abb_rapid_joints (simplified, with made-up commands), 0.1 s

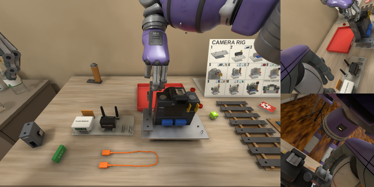R joints 141 12 -103 62 141 -115 -124, 481 -49 237, 0 1 -100, -100 2 0, 26, tips 15 26 124, 23 67 125, 6 68 125, -10 43 56. L joints 149 84 -78 120 113 -86 3, 388 276 319, 0 0 -100, -77 64 0, 14, tips 15 -32 124, 23 -61 126, 7 -62 125, -10 -40 66. Torso joints 370. Base. Head 0 40. Camera 189 0 439, 77 0 -64, 0 -100 0
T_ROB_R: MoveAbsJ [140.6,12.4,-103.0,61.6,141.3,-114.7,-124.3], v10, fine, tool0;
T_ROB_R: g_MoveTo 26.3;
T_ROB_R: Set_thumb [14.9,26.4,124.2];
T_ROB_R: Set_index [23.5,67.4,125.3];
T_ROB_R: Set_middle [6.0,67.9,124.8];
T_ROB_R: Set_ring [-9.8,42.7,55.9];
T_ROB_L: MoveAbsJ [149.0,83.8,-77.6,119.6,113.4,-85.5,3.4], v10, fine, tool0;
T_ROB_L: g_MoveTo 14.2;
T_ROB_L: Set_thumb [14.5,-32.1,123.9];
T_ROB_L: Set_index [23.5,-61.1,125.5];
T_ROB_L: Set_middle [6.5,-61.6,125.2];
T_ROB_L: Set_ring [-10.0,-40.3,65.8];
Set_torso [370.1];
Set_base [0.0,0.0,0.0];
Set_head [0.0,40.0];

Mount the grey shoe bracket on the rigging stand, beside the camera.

T_ROB_R: MoveAbsJ [140.0,12.9,-103.3,62.5,140.8,-114.2,-124.8], v80, fine, tool0;
T_ROB_R: g_MoveTo 11.3;
T_ROB_R: Set_thumb [17.3,53.4,114.3];
T_ROB_R: Set_index [21.7,52.6,121.1];
T_ROB_R: Set_middle [5.6,55.1,119.9];
T_ROB_R: Set_ring [-9.8,42.8,55.9];
T_ROB_L: MoveAbsJ [149.1,83.7,-77.5,119.6,113.4,-85.6,3.5], v10, fine, tool0;
T_ROB_L: Set_thumb [14.5,-32.2,123.9];
T_ROB_L: Set_index [22.9,-61.0,125.6];
Set_base [0.0,-0.1,0.0];
